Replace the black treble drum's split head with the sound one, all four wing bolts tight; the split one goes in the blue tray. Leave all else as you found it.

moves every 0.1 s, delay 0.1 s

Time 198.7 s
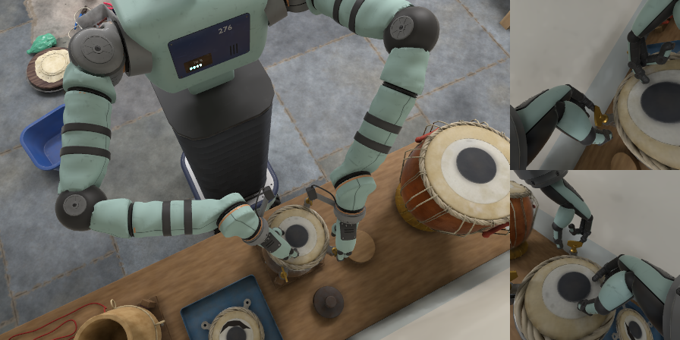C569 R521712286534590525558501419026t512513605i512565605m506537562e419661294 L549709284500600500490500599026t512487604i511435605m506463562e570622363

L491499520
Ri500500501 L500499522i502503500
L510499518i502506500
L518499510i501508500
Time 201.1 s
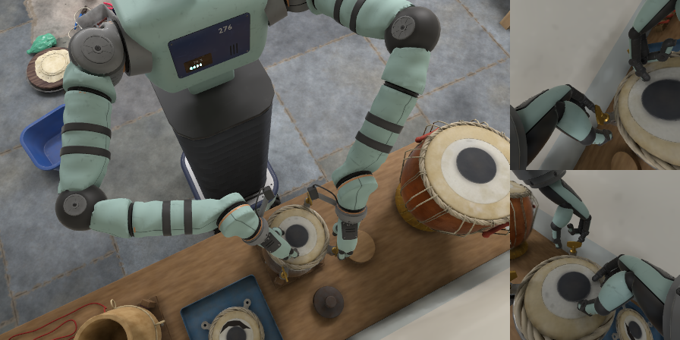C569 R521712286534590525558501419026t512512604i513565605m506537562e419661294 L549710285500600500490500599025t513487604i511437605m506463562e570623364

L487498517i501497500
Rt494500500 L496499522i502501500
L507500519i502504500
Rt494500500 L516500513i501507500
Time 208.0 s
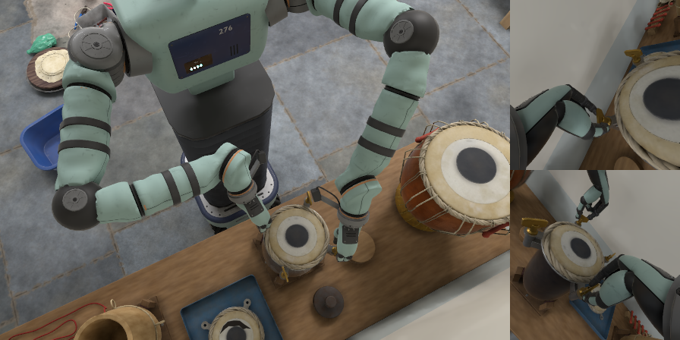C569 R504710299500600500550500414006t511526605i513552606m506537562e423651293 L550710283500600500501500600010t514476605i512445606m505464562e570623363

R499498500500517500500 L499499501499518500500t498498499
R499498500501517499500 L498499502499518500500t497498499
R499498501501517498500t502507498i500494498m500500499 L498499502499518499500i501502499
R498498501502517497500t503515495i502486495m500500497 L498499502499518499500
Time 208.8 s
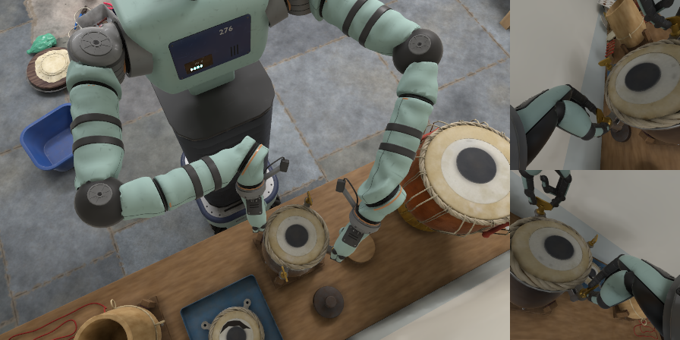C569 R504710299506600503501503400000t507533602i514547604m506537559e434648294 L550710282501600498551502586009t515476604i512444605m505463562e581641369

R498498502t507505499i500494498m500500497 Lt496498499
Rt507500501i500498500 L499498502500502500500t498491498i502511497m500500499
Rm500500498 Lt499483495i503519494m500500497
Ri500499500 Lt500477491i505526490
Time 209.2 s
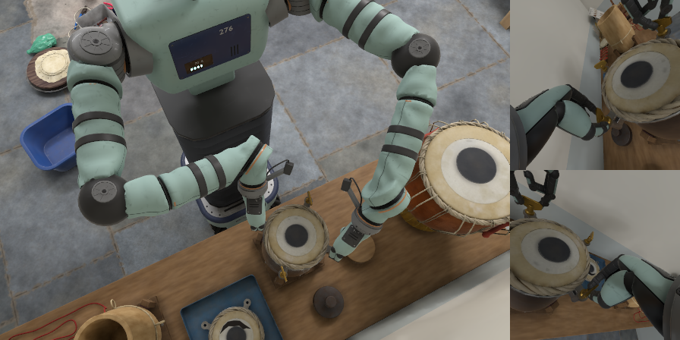C569 R504710299508600503492504400000t506534602i514545604m506537556e436646294 L550710283501600496559503581008t515474604i512443605m505463562e581644370

Rt507499501i499501500 Li504523491m500500497
R499499501500499500500t507498501i499502500m500500501 L498498502500499500500t497489496i503517494m500500497
R499499501500495500500t507497501i499503500m500500502 L498498502500496500500t495496499i502511496
R499498502500489500500i499503501m500500503 L497498503500491499500t494500500i500508498m500500497
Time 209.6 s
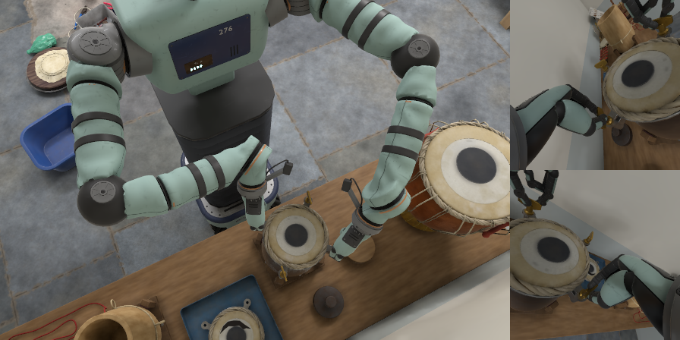C569 R504710299507600504493504400000t506532603i514546604m506537555e435646294 L550710282501600496558503582000t520465602i514449605m505463558e581644370

R499499502500481499500t506499501i499501501 L498498502500483499500t494503501i501504499e492475493
R499498501500476499500t505499501i499502501m500500502 L498498502500477500500t494504501i500502499m500500498
R499495500500475500500t504499501i500502500 L498496502500475500500t495502501i500503499m500499499
R499492498500477500500t502501500i500499500m500500502 L500493502500477500500t496502501i500502500m500500501e479467490
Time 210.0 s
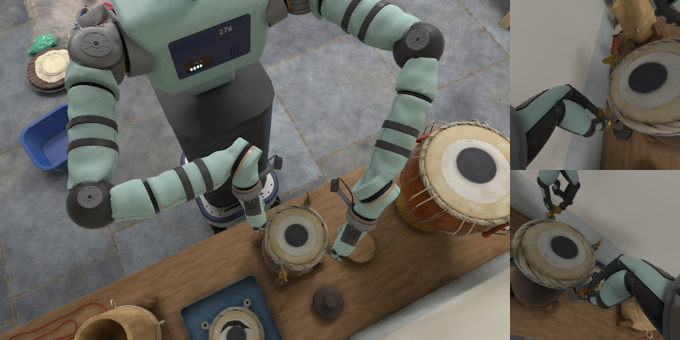C569 R504710299506600506520504402001t510529604i513548605m506537558e428650293 L550710283503600497537502593000t517468603i513449605m505463555e578633367

R499487493499483500500t502502500i500499500 L501487506500482500500t498502501i500501500m500500502e490479498
R499485486498489501500 L501485513501484500500m500500503e498483505
R499488473497489502500t501498500i500503500m500500503 L502488526501482501500
R501492462496486502500m500500502 L502491537501479503500t499506501i499496501m500500502
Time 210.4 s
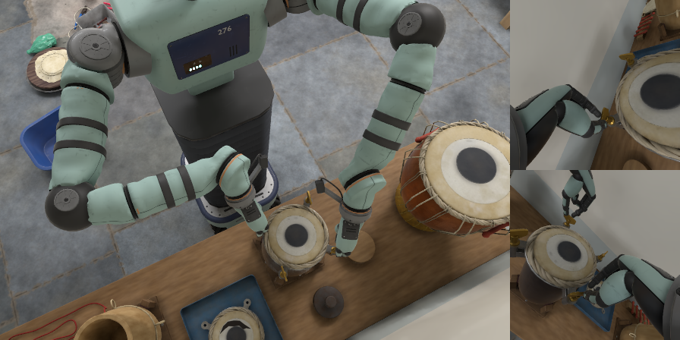C569 R503706295504600505545503411000t512530604i513548605m506537560e420650293 L550706285503600498507502600001t513470604i513449605m505463557e573621367

R503495469497487501500 L499494531501481503500m500500502
R502498487498493500500 L498498514
L499499503501498500500t500502500i500499500m500500502
hold
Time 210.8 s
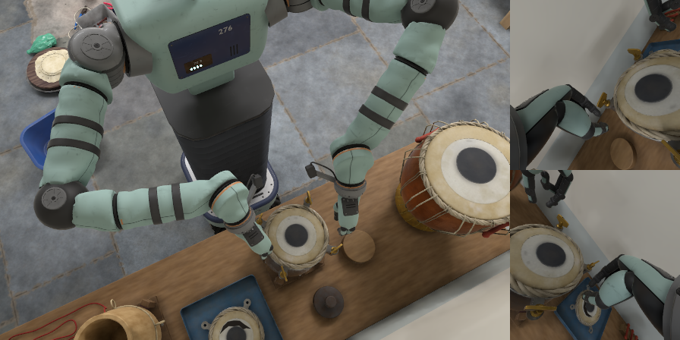C569 R504704283501600502560501420004t513527604i513551605m506537562e416650293 L550704296501600499483501599008t513476605i513446606m506463559e577617372

R500499501 L499499501500500500500m500500502
R503498497500495500500 L497498505500495501500
R508498493500489500500 L494498509500489501500m500500502
R515499485499480500500 L489498514500481502500
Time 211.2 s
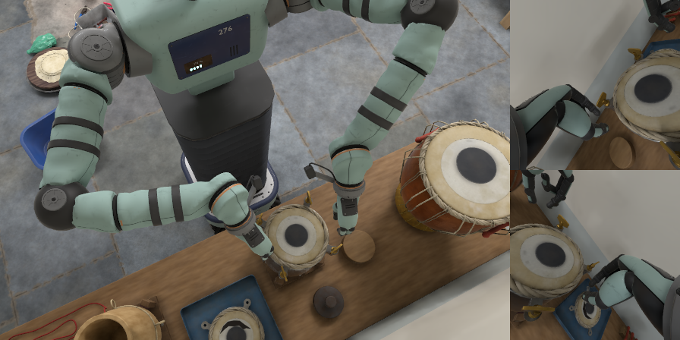C569 R504704283501600502561501421004t513527604i513551605m506537562e415650293 L550704296501600499482501598009t513476605i513446606m506463561e577617372

R522499477499471500500 L483499520500472504500
R524500475499471500500 L480499524500466505500e479490486
R522501477499475499500 L479499525501464504500e472486483
R516501484499484499500 L481500524501468503500e473489484
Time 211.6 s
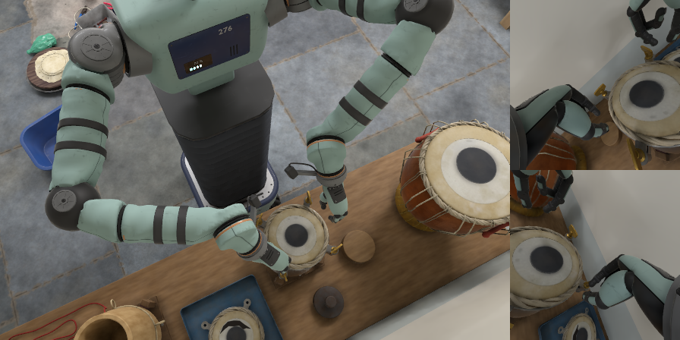C569 R514704273499600501587501450004t513527604i513551605m506537562e420653293 L543704304495600498443499582009t513476605i513446606m506463562e572614369

R509502491499493499500 L483502521500475503500e476491487
R504501497 L487503517501485502500e482496490
L492502511501494500500e491500494
L496501506500498500500
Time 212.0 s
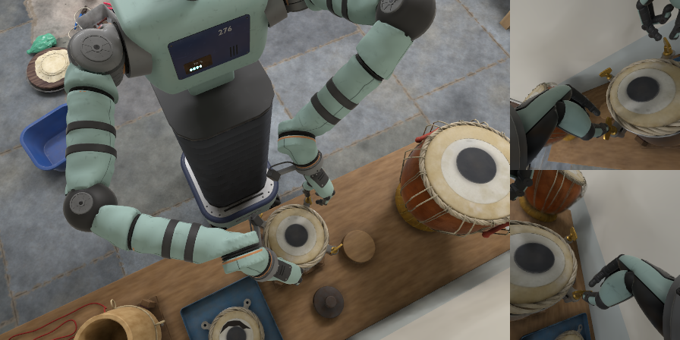C569 R518706268500600500593500464004t513527604i513551605m506537562e426655294 L536705313491600496417495556009t513476605i513446606m506463562e562610364

R500498501500500500500
hold
hold
R499501502500499500500 L500501501
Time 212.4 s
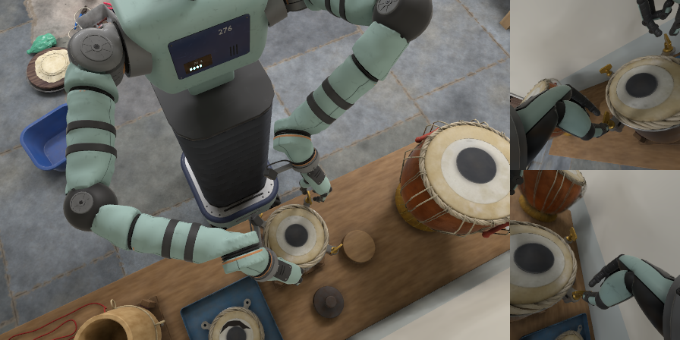C569 R519706268500600500593500464004t513527604i513551605m506537562e426655294 L535706314491600496416495554009t513476605i513446606m506463562e561610363

R499504502500498500500 L500504501501501499500
R498507502500497500500 L500507501501503499500
R498509503 L500508501500505499500
R499507503499504500500 L500506501500508498500
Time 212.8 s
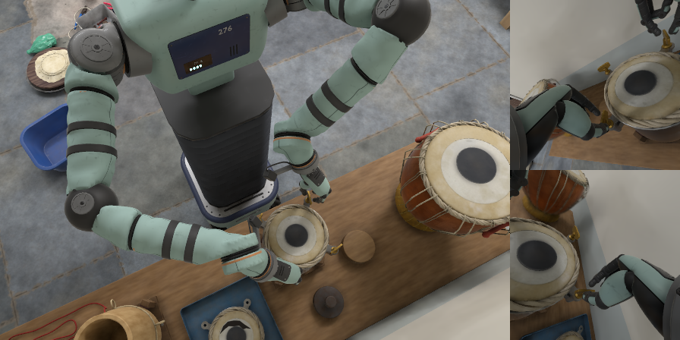C569 R518708268500600501594500467004t513527604i513551605m506537562e425657294 L535708314492600497417495556009t513476605i513446606m506463562e561611362

R499503502499510500500 L499504502500512497500
R499500501500514500500 L499501502500514497500
R500499502500516500500 L500499501501516497500
R500498502500517500500 L500498501501517497500
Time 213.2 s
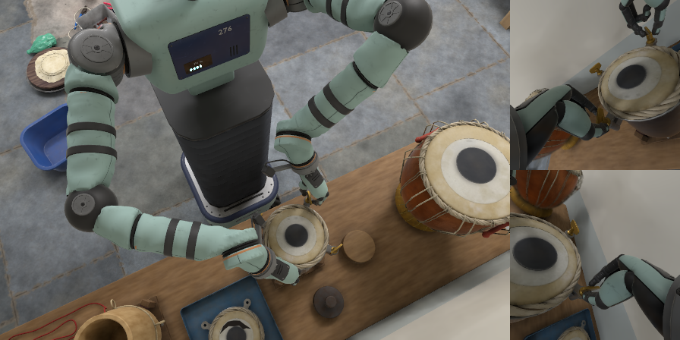C569 R518710268500600500589500455004t513527604i513551605m506537562e425657294 L535710314496600498428498569009t513476605i513446606m506463562e563614362

R500498501500517500500i499500500 L499498501500516497500
R500498501499517500500t500504499i500496499 L499499501500516498500
R499498501499518500500t501512497i501489497m500500498 L499499501500517499500
R499498501500518500500t503518494i503483494m500500497 L500498501500517500500
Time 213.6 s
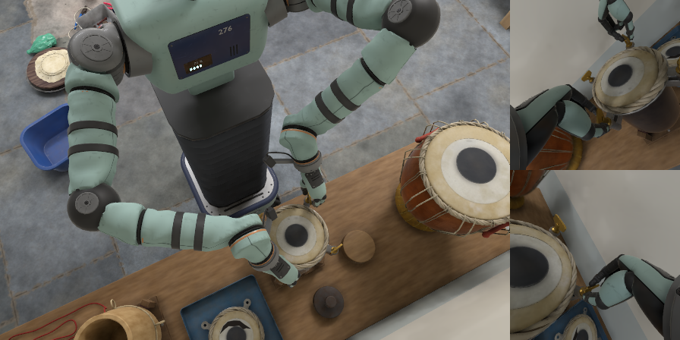C569 R518710268500600500574500433005t512527604i513551605m506537562e427656294 L535710314500600500448500585010t514477605i512445606m506463562e567615365

R499498501500517500500t503509497i502490496 L500499501500517501500t498499500
R499498502500517500500t502505499i501493498m500500497 L499499501500517500500
R499498502500518500500t503503499i501495498 L499498501500517500500
R499499502500518500500t502502500i500496499m500500497 L500498501500517500500e510502509
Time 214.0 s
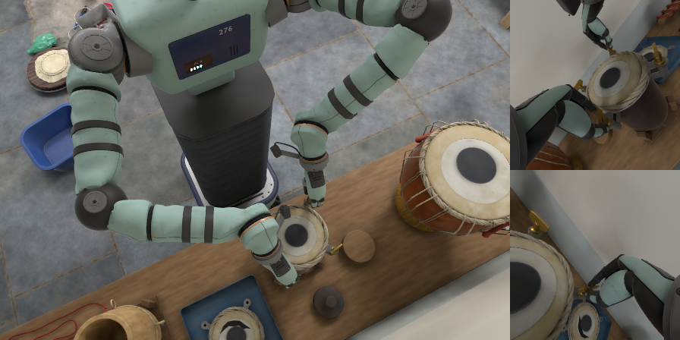C569 R518710268500600500554500416000t512532603i514548605m506537559e431655294 L535710314500600500472500596010t513477605i512445606m506463562e573616369

R499499501500517500500t503501500i500497499 L500499501500517500500
R499498501501517500500t503500500i500498499m500500498e514496502 L499499501500517501500t498498499i501501499e506499506
R499499501501517499500t503499500i500499499 L499498501500517501500
R499499502501517499500m500500501 L499498501500516500500
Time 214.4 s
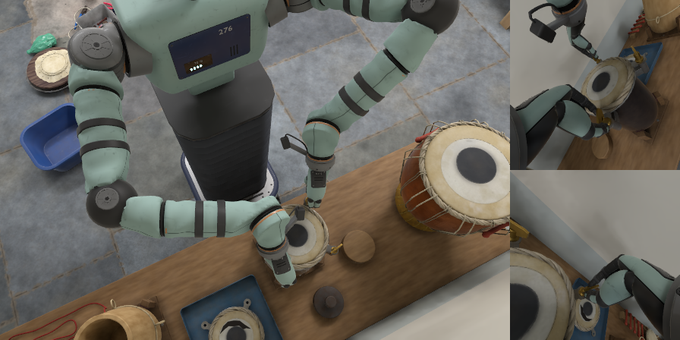C569 R518710268501600501529500404000t511531604i514549605m506537556e436654295 L535710314500600500498500600010t513476605i513445605m506463562e577616373

R498498501502517498500i499500500m500499502 L499498501500516500500
R498498501502517497500t504502500i500497500 L499498501500517500500t499494499i501505499m500500499
R498498501503517497500t504507498i501493498 L499498501499517500500t500485496i502514496m500500497
R497499501503517496500t502508497i501491497m500501498 L499498501499517500500t501477491i503522491
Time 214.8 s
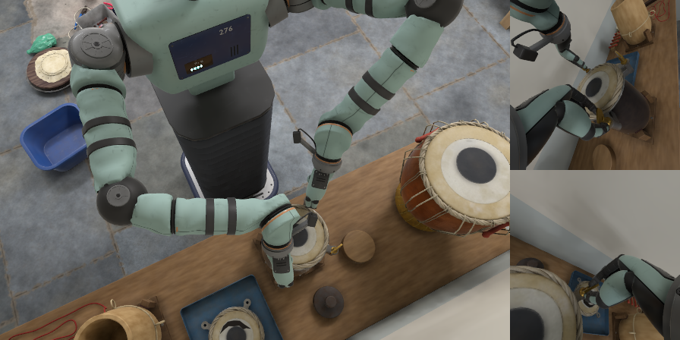C569 R518710268505600503503503400001t511529604i514550605m506536557e441654296 L535710314500600500524500597009t514476604i513444605m506463562e578615375

R497499501503516496500t502505498i500494498m500500498 L498498501500517500500t501478491i504522491m500500497
R497498501503513497500t503504499i500496499m500500498 L498498501500513500500t498489496i503514495m500500497
R497498502502509498500t504502500i500498499m500500499 L498497502500509500500t496496499i502509498
R498498502501505499500i500499500m499500500 L497498503500505500500t495500500i501506499m500500497
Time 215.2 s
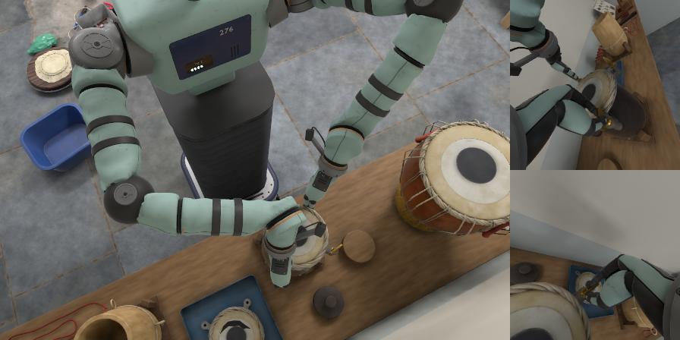C569 R518710268511599506480508402000t508529603i514548604m506537555e443654297 L536711314500600499546500589000t519466602i513449604m506463558e577613375

Rt504502500i499500500m500500502 L497498503t494502501i500504499
Rt505501500 Lt494504501i500503499m500500497
Rt505500500i499500500m500500503 Lt494504501i500502499m500500499
Lt494505501i500502500m500500501
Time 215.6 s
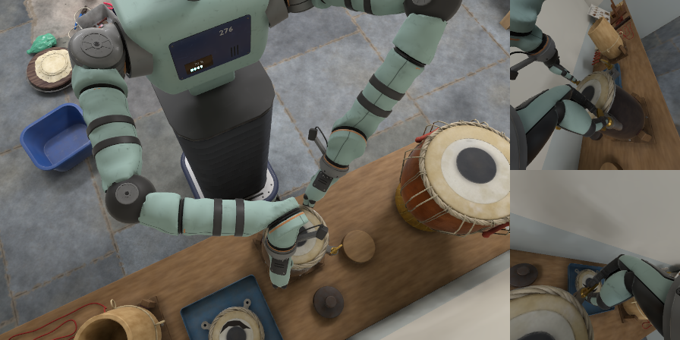C569 R518710268512599506476509403002t508529604i514549605m506537557e444654297 L536710314500600499550501587000t519468603i513447605m506463555e576612375

Rm500500502 L498498501i500501500
Lm500500502
Rm500500501 Lm500500502
hold
L499498501
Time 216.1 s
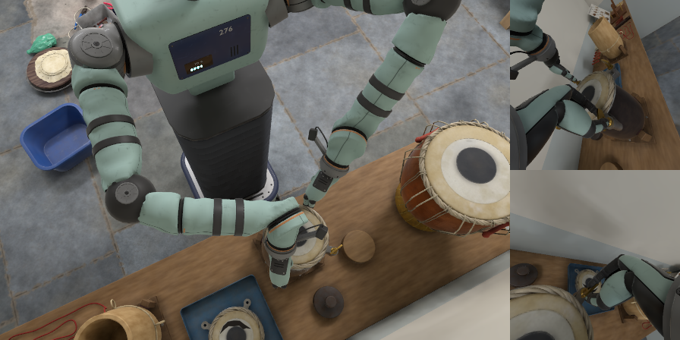C569 R518710268512599506476509403002t508528603i514549605m506536559e444654297 L536710314500600499550500587003t518471603i513447605m506463557e576612374

hold
hold
hold
R498498502500498500500 L497499502500499500500
R498498502500496500500t505495502i499506501m500500501 L496499503500497500500t495507502i500496501m499500501
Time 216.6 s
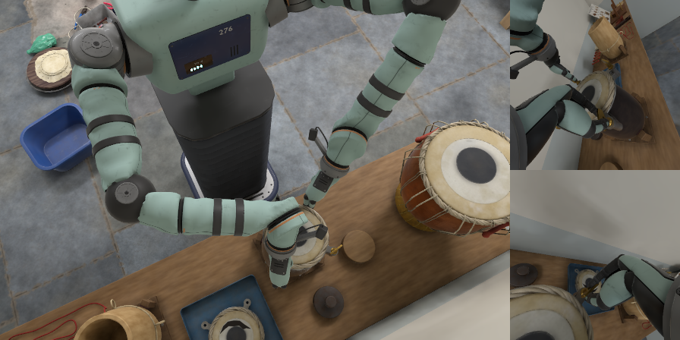C569 R518710268512599506477509403002t508528603i514549605m506536559e444654297 L536710313500600499549500587003t518471604i513447605m506463558e576612374

R499497501500493499500t504479503i498522502m500500502 L497498503500494500500t495522503i499481502m499501503
R498496501500491499500t504466501i499535500 L497497503500492500500t496534500i499468499m500500504
R497492501500490500500t503467498i500532498m500500502 L498494502500491500500t498532498i500470497m500501503
R498489500501490500500 L499491501500491500500i501482497m500500502
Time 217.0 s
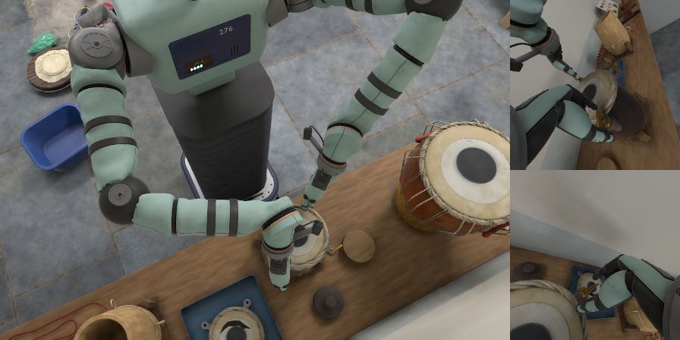C569 R518709268512599508488509401041t512504606i512577607m506536561e441654296 L535710314500600500540500592040t513496606i512423606m505464561e577613375

R496485499502489500500 L502487500499495501500
R491484500504487499500t500497499 L506485501497501502500
R485485500506482497500 L513485503492506504500
R478486499507476496500 L519485505488509507500
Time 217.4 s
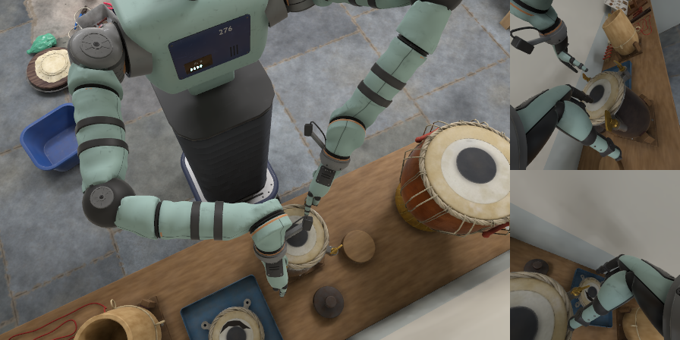C569 R515704268511598514508514401060t513490603i513587605m506536562e435652295 L537704314498600496537505593060t512510603i513411604m505464562e579611379

R472488499506472493500 L527487506484508509500
R467490500503470490500 L533490507480504510500
R462491502496472487500 L537492508481494509500
R459491506488476486500 L538493509485485507500
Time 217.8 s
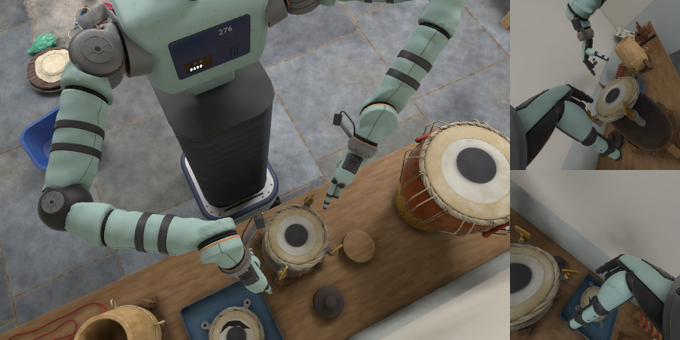C569 R502699268514596524550514415060t513490603i513587604m506536562e414654293 L549699315484594471541533585060t512511603i513411604m505464562e595625399

R458493511481483488500 L534493508491478503500
R460496515476490490500 L528494506496473501500
R466498516475495494500 L521496505501474500500
R474499515477499497500 L516498503504478498500
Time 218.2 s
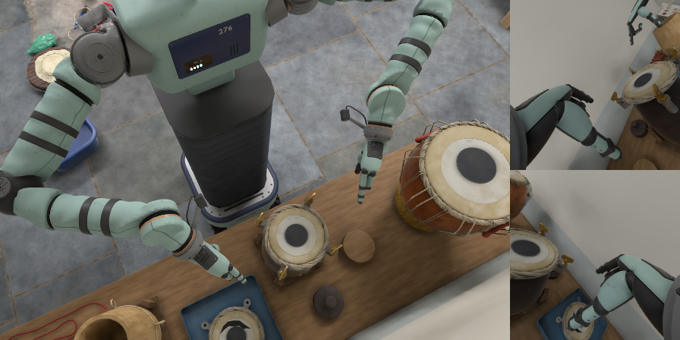C569 R487697271525597502567484428060t513490603i513587604m506536562e387659301 L563697318491590457514544589060t512511603i513411604m505464562e601641419

R483499511483502499500 L511499501505484498500
R491499507489502500500 L506499501504490499500
R496499504495501501500 L503499501502495499500
hold
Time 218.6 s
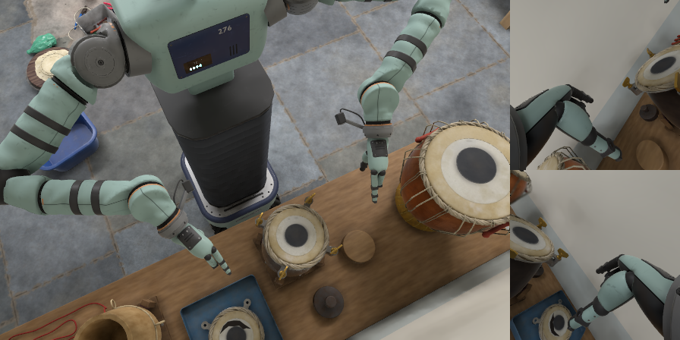C569 R479696275527593475567463435060t513490603i513587604m506536562e377662307 L569696319503593462492538592060t512511603i513411604m505464562e601640418

L499498501
hold
hold
hold
